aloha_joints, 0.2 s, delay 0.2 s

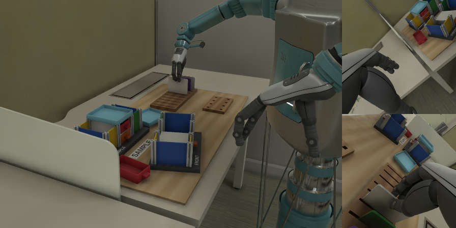R joints 90 85 -116 64 151 -64 -108, 372 -559 848, 3 5 -100, 49 87 5, 0, tips 15 42 124, 24 55 125, 6 55 124. L joints 52 119 -52 139 106 -35 -8, 329 362 1021, -1 0 -100, -87 50 0, 96, tips 15 12 123, 21 -106 124, 4 -106 125. Torso joints 295. Base. Camera 561 808 1278, -11 -91 -40, -99 11 2
[0.899, 2.079, -0.904, 2.421, 1.852, -0.619, -0.141, 1.00, 0.015, 0.012, 0.123, 0.021, -0.106, 0.124, 0.004, -0.106, 0.125, 1.566, 1.481, -2.031, 1.121, 2.644, -1.116, -1.886, 0.00, 0.015, 0.042, 0.124, 0.024, 0.055, 0.125, 0.006, 0.055, 0.124, 0.295, 0.000, 0.000, 0.000]

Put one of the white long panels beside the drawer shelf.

[0.899, 2.078, -0.904, 2.421, 1.852, -0.619, -0.141, 1.00, 0.015, 0.012, 0.123, 0.021, -0.106, 0.124, 0.004, -0.106, 0.125, 1.716, 1.623, -1.863, 1.432, 2.342, -1.169, -1.535, 0.00, 0.017, 0.057, 0.117, 0.022, 0.047, 0.122, 0.006, 0.049, 0.122, 0.295, 0.000, 0.000, 0.000]
